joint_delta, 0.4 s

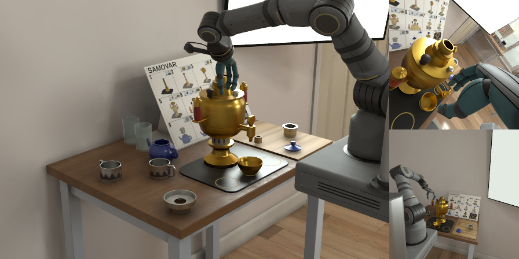R joints -75 34 -61 92 -7 75 98, 462 110 285, 0 1 -100, 20 -98 -1, 37, tips 13 14 105, 20 64 105, 5 64 105. Torso joints 566. Base. Camera -526 1292 730, 64 -68 -35, -73 -68 -1

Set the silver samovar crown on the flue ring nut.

R398519563599493371535499t500501500i500500500m500500500 B500500500
